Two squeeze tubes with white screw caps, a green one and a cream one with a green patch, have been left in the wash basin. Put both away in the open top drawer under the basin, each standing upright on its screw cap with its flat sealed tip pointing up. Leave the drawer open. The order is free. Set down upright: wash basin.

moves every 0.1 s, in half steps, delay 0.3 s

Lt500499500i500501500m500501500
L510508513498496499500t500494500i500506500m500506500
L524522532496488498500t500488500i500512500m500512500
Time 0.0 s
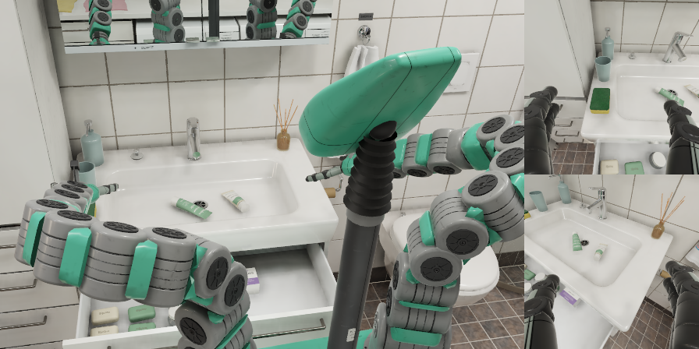C533 R554704574440551562568491573126t500425646i512574647m488574647e630634490 L392701534482545587598503519126t500575645i512426647m488426647e416641418

L540536549494482498500t500488500i500512500m500512500
L552548563493476497500t500490500i500511500m500511500
L552552567493474497500t500493500i500511500m500511500
L550548567493474497500t500495500i500511500m500511500
L551548565493474497500t500495500i500511500m500511500
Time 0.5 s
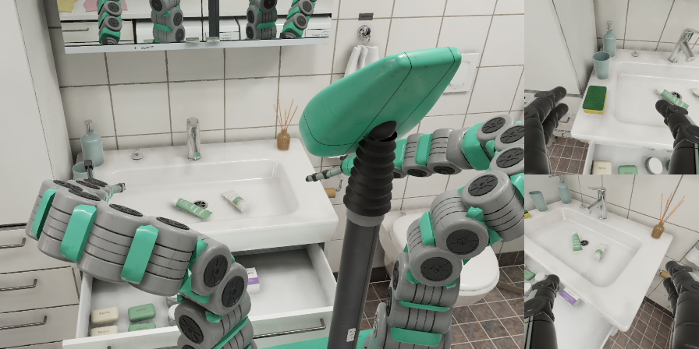C533 R553705574441551562568491573126t500425646i512574647m488574647e630634490 L399709544473549583595502530105t500562646i512440647m488440647e420637435

L551548565492474499500t500494500i500511500m500511500
L549548564492474499500t500492500i500511500m500511500
L548550566492474499500t500492500i500511500m500511500e592502641
L553552570493472497500t500491500i500511500m500511500e612508647
L558554574493472497500t500491500i500505500m500505500
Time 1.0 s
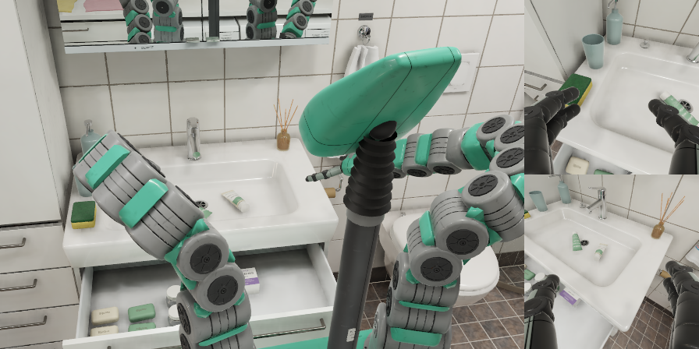C533 R553705574441551562568491573126t500425646i512574647m488574647e630634490 L412722561457556571586502551080t500553646i512456647m488456647e436635471

L559552577492470499500t500491500i500504500m500504500
L561558576492470499500t500491500
L562554578494472498500t500498499i500504499m500504499
L561556578494472498500t500489498i500511498m500511498
L557556576492472499500t500497500i500501500m500501500
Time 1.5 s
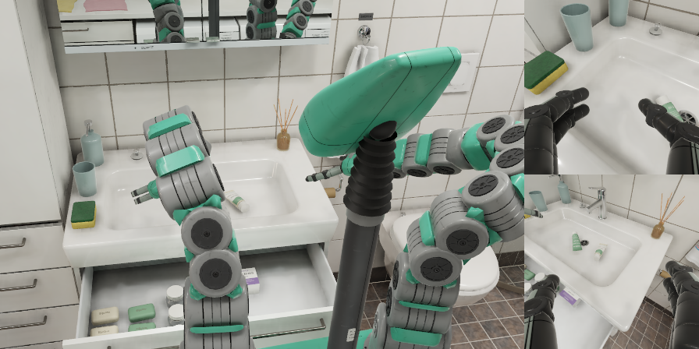C533 R553705574441551562568491573126t500425646i512574647m488574647e630635490 L425735579444562555572504569059t500541646i512465647m488465647e458639501

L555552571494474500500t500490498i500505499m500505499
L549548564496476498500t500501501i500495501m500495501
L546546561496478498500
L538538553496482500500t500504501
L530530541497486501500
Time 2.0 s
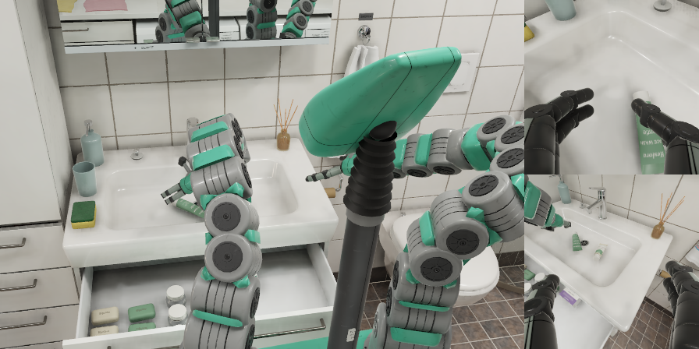C533 R553705574441551562568491573126t500425646i512574647m488574647e630635490 L440750599435568534552508585044t500531645i512471646m488471646e479656528

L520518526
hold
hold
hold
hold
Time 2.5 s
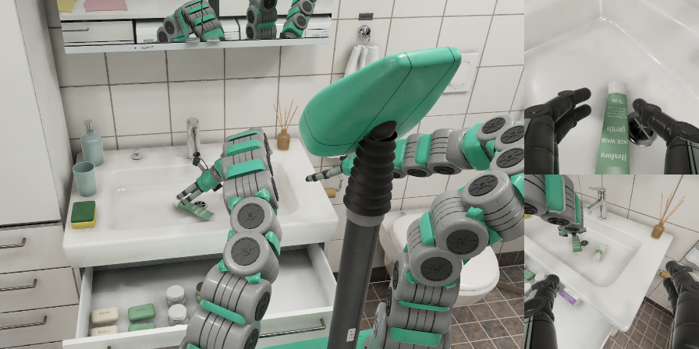C533 R553705574440551562568491573126t500425646i512574647m488574647e630635490 L448758609432570522541511591051t500535646i512467647m488467647e497672542

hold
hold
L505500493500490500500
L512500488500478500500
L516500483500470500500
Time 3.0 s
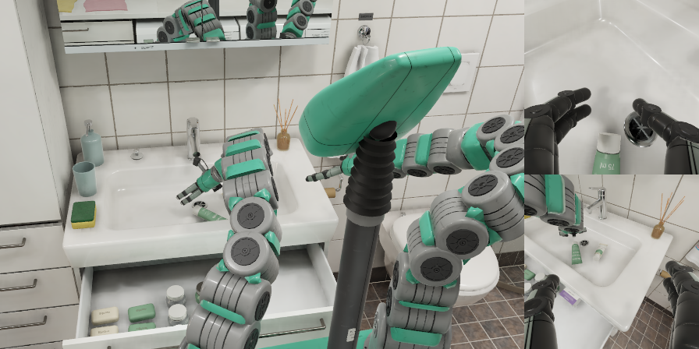C533 R553705574440551562568491573126t500425646i512574647m488574647e630634490 L448758609432570523541510590051t500535646i512467647m488467647e497672542

L519500480500464500500
L522502474499462502500
L521500476499462502500
L520500478501462503500
L519502475499462502500
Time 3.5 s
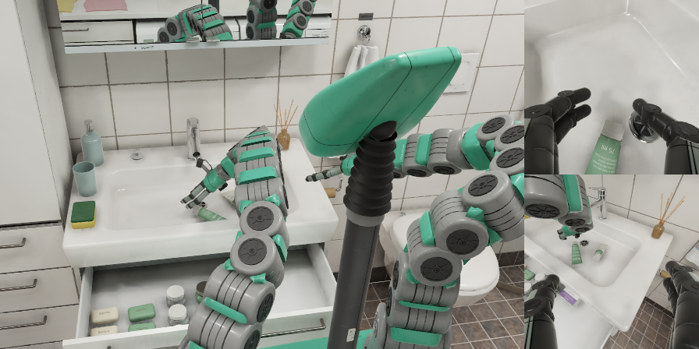C533 R553705574440551562568491573126t500425646i512574647m488574647e630635490 L452758603429570503515510598051t500535646i512467647m488467647e507678546

L522502474499462502500
L519502475498462504500
L517502481499468502500
L512504488497478501500e503534519
L505502493497488501500
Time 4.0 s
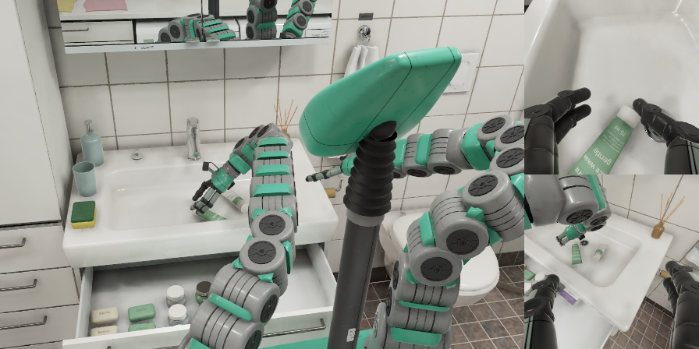C533 R553705574440551562568491573126t500425646i512574647m488574647e630635490 L457758597432570481483510598051t500535646i512467647m488467647e514687550

hold
hold
L498500499
hold
hold
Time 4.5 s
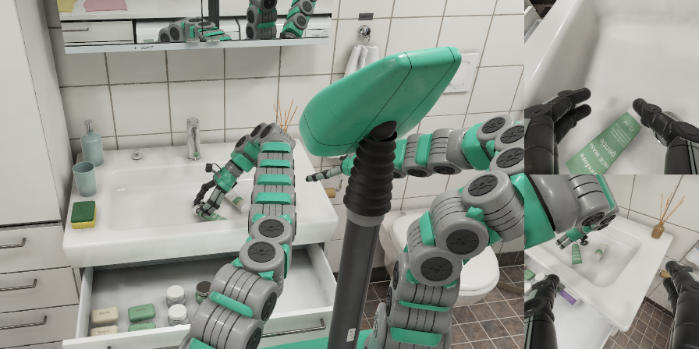C533 R553705574440551562568491573126t500425646i512574647m488574647e630634490 L459758594435570471469511595051t500535646i512467647m488467647e515695554

L505502504500510500500
L508504506500520500500
L512504507500528500500
L514504508502534501500
L516506504501536498500
L512506503501536498500
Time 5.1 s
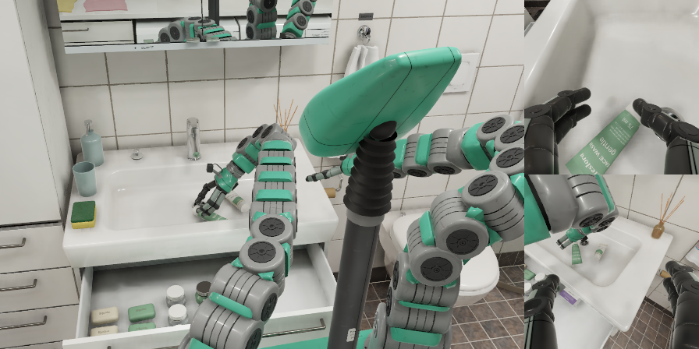C533 R553705574440551562568491573126t500425646i512574647m488574647e630634490 L460758595432569476476511597051t500535646i512467647m488467647e516691552

L509508504501536498500
L509508504499538497500
L507510505499538497500
L505510504501536498500
L500514504501534498500
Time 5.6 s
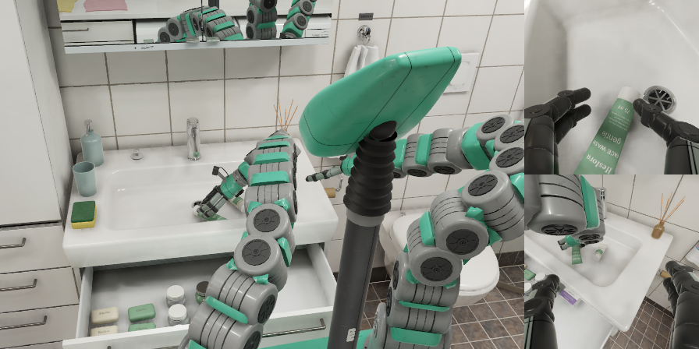C533 R553705574440551562568491573126t500425646i512574647m488574647e629634490 L463761597428569502513510599051t500535646i512467647m488467647e513676543

L500518506499534497500
L496530505499524497500
L490534504499510497500
L490528504
L494516504
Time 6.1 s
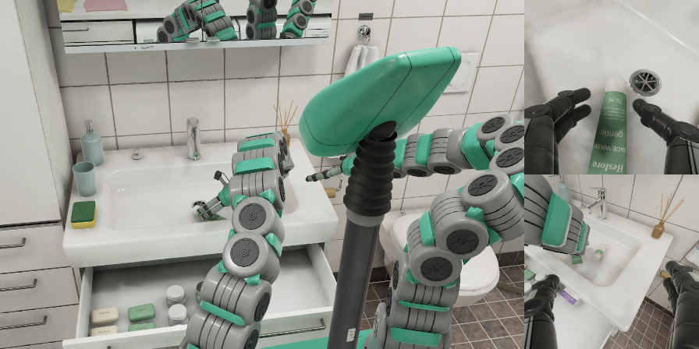C533 R553705574440551562568491573126t500425646i512574647m488574647e630634490 L465765599432569526545511589051t500535646i512467647m488467647e506671538

L497508501
hold
hold
Lt500495500i500505500m500505500
hold
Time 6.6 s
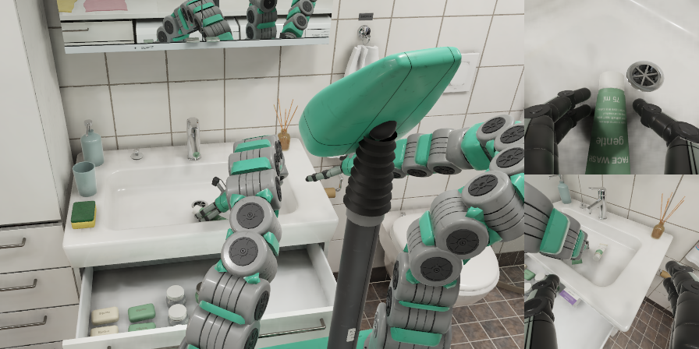C533 R553705574440551562568491573126t500425646i512574647m488574647e630634490 L463770600434570527547510588051t500535646i512467647m488467647e505674539

Lt500495500i500505500m500505500
Lt500495500i500505500m500505500
Lt500495500i500505500m500505500
Lt500495500i500505500m500505500
Lt500495500i500505500m500505500
Lt500495500i500505500m500506500
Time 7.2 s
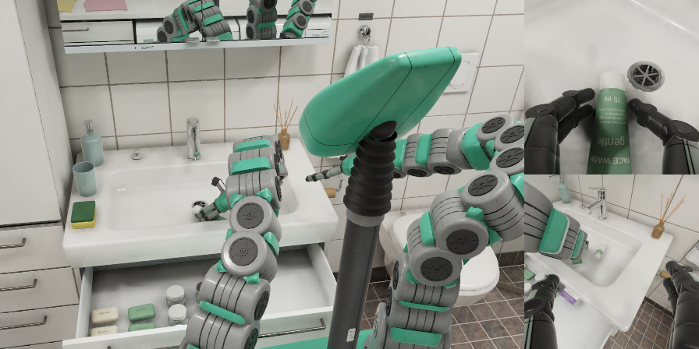C533 R553705574440551562568491573126t500425646i512574647m488574647e630634490 L463770600434570527547511588041t500529646i512473647m488470647e505674539

Lt500499500i500501500
Lm500506500
Lt500501499m500506499
Lm500507499
hold
hold
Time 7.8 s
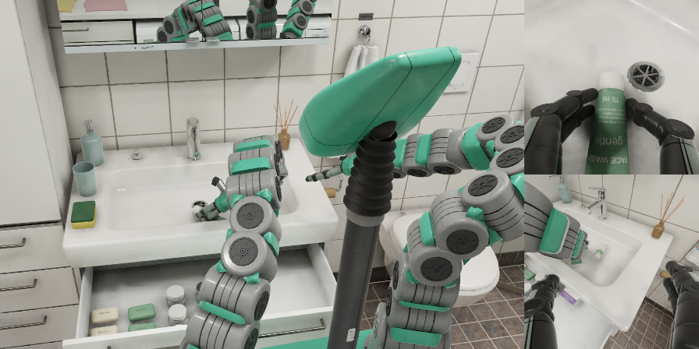C533 R553705574440551562568491573126t500425646i512574647m488574647e630634490 L463770600434570527547511588034t500525646i512476647m488472647e505674539

Lm500506499
hold
Lm500506500
Li500502499m500501499
Lt500492498i500508498m500507498
Lt500483495i500514496m500513496
Lt500479492i500517494m500518494
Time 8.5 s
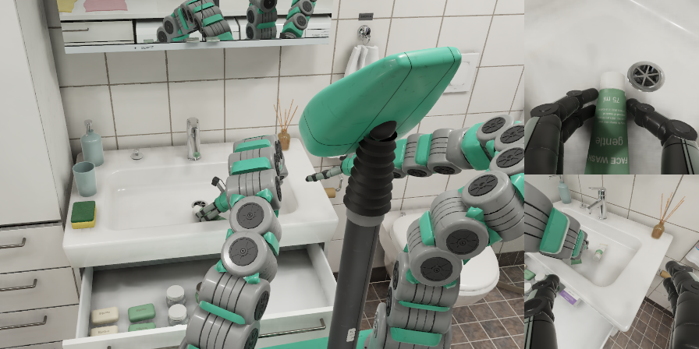C533 R553705574440551562568491573126t500425646i512574647m488574647e630634490 L463770600433570527547511588033t500526645i512476647m488475647e505674539

hold
Lt500480492i500517494m500518494
Lm500518495
hold
hold
hold
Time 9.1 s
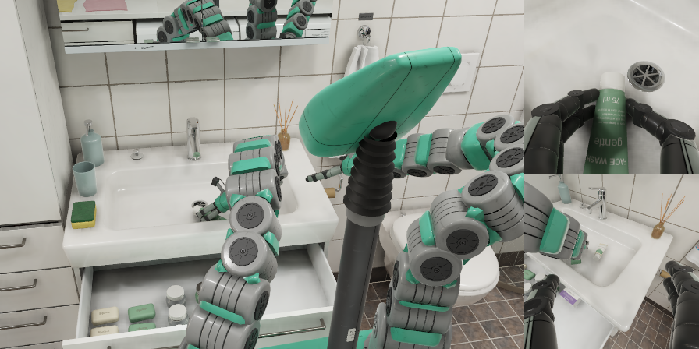C533 R553705574440551562568491573126t500425646i512574647m488574647e630634490 L463770600434570527547511588029t500523645i512478646m488477646e505674539

L501504503
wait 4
R524500506 L500476500
R552500511 L500446500
R576500515 L500416500502498494500t500483494i500515495m500515495
R586500517 L502396501502494490500t500486495i500513496m500513496
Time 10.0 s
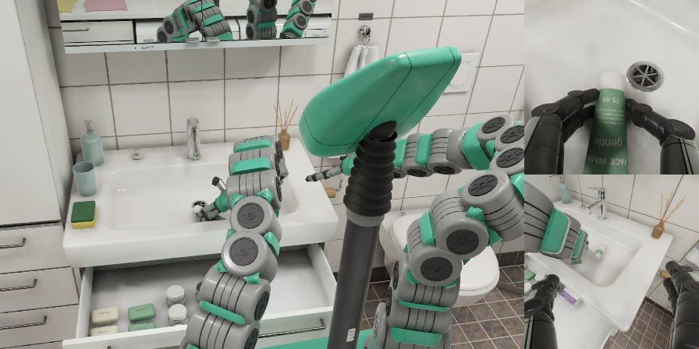C533 R554705574440551562568491573126t500425646i512574647m488574647e630634490 L463770600434570526547511588029t500523645i512478646m488477646e505674539

R575500517 L508390497501490483500t500484494i500515495m500515495
R555500513 L519396486501486477500t500481493i500516495m500516495
R528500505 L540410473503484473500t500480492i500517494m500517494
L559430462502482470500i500517495
L572454452501482468500
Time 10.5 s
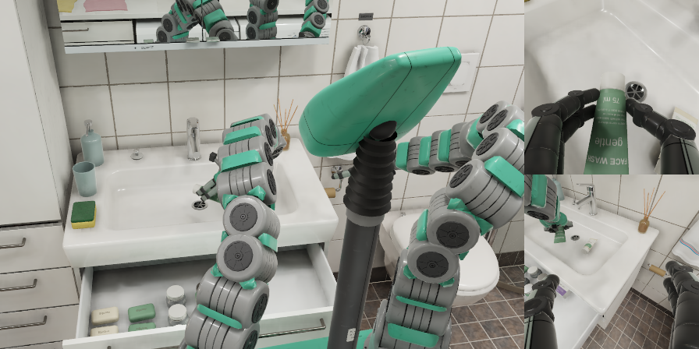C533 R573705578440551562568491573126t500425646i512574647m488574647e629626490 L464745599440576524543505590029t500524645i512478646m488477646e500657533

L576482449501482466500
L576496449503480467500
L574504449501480466500
L571504450501480466500
L570504452501480466500
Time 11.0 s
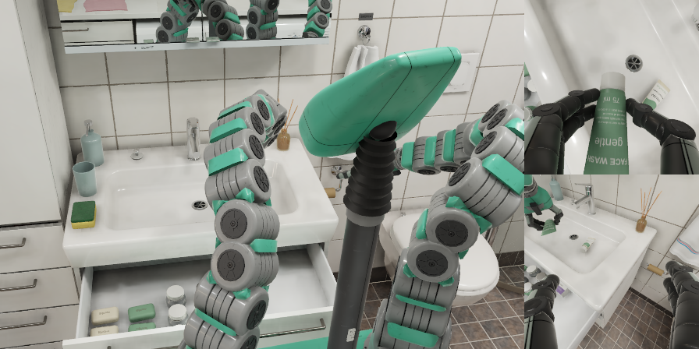C533 R576705578440551562568491573126t500425646i512574647m488574647e630626490 L482732587461590519528491596029t500524645i512479646m488477646e495640521

L568508453502482464500
L569506455502482464500e461492475
L566506456500482463500
L565506454500482463500
L565504454502480464500
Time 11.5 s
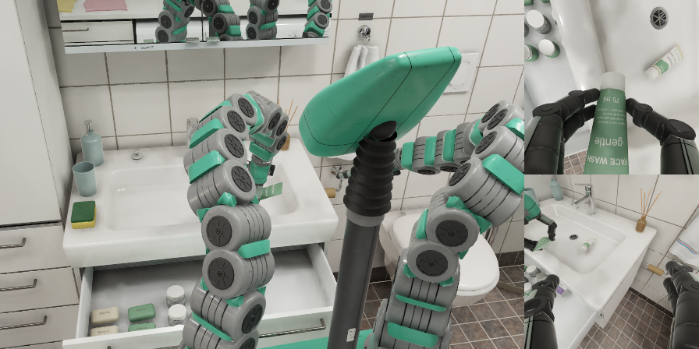C533 R575704578440551562568491573126t500425646i512574647m488574647e630626490 L502733574487598518507483598029t500524645i512479646m488477646e487636512

L563506453502480464500
L567510454502482464500
L566512452500482463500
L565520454500482463500
L563534455502482464500
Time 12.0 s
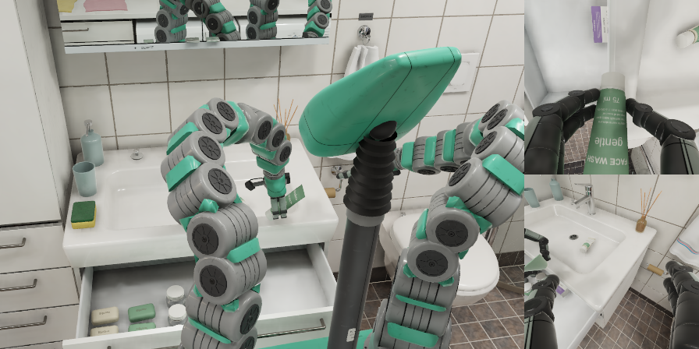C533 R575705578440551562568491573126t500425646i512574647m488574647e630626490 L523736560517596521482482597029t500524645i512479646m488477646e476637504

L555552462503482462500e494526500
L544570469503482462500e502538512
L527588477502482464500
L515602480502484464500
L505604489501484466500
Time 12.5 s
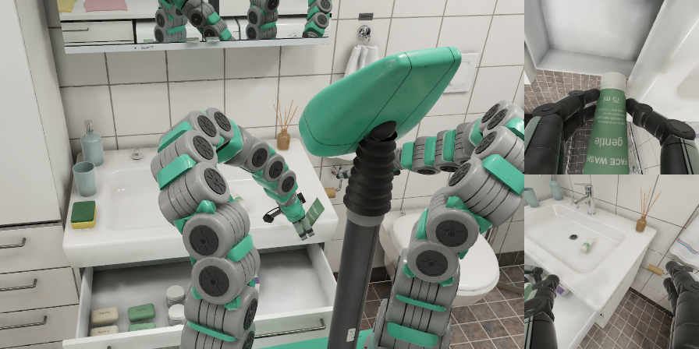C533 R576705578440551562568491573126t500425646i512574647m488574647e630626490 L538745551540587528462488592029t500524645i512479647m488477646e474640501

L498606495501484468500
L496604498504486471500
L495604496504488476500e497622558
L497600497503490484500e507614551
L499596497e513602542
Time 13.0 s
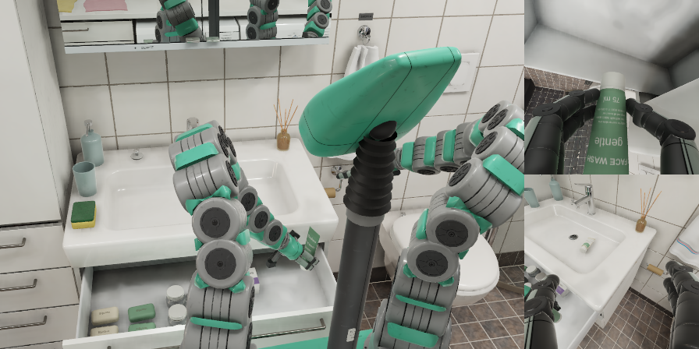C533 R575705578440551562568491573126t500425646i512574647m488574647e630626490 L542772548558572537447499585029t500524645i512479647m488477646e476660513

L499584497e516584535
L498568499501500498500e515568526
L497556497
L499540497
L501528498
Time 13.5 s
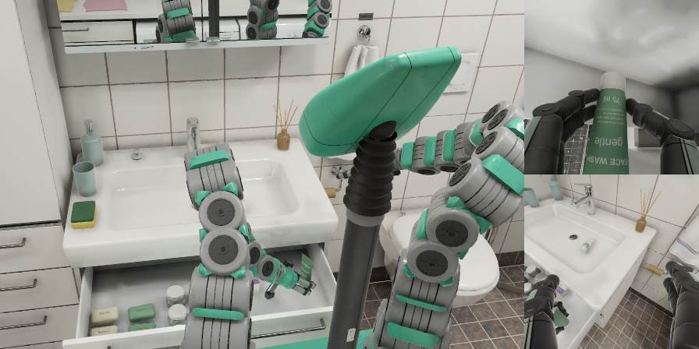C533 R575705578440551562568491573126t500425646i512574647m488574647e630626490 L542796548563566541443503582029t500524645i512479647m488477646e478688526

L500518500
L500508500
hold
hold
hold
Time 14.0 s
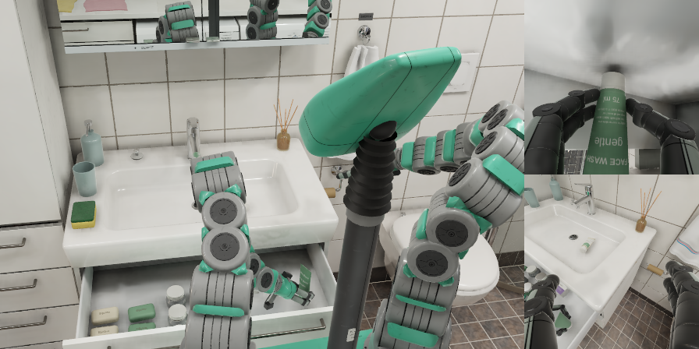C533 R576705578440551562568491573126t500425646i512574647m488574647e630626490 L542805548564565541443504582029t500524645i512479647m488477646e479699529

L498502499499498502500
L498504499497498503500
L498504499496500505500
L499504502
L499506502499500502500
L500506500
